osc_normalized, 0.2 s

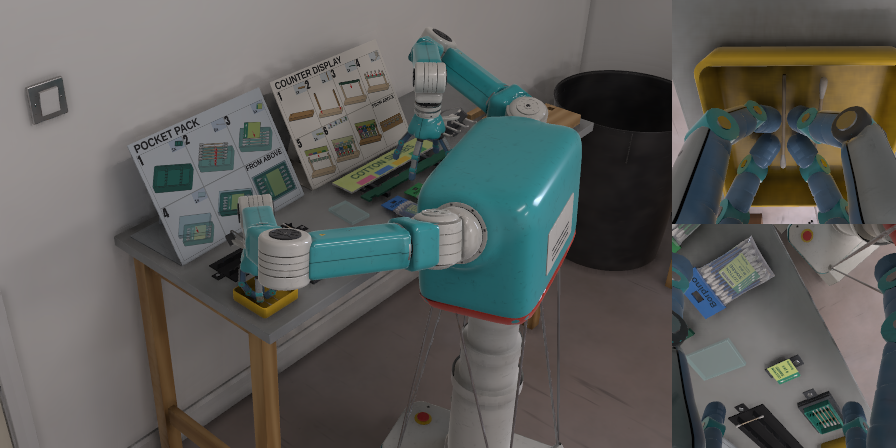R 241 -110 990, 0 0 -100, 0 100 0, 126, tips 0 -73 123, 72 0 123, 0 72 123, -72 0 123. L 438 317 819, 0 -1 -100, 50 -87 1, 12, tips 0 12 123, 12 0 123, 0 -13 122, -12 0 122. Base. Camera -425 1617 2000, 39 -75 -54, -89 -46 0

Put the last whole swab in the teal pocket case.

[0.000, 0.000, 0.000, 0.000, 0.000, 0.000, -1.00, 0.000, 0.000, 0.000, 0.000, 0.000, 0.000, 0.000, 0.000, 0.000, 0.000, 0.000, 0.000, 0.000, 0.000, 0.000, 0.000, 0.000, 0.000, 0.78, 0.000, 0.000, 0.000, 0.008, 0.000, 0.000, 0.000, -0.004, 0.006, -0.008, 0.000, 0.006, 0.000, 0.000, 0.000]
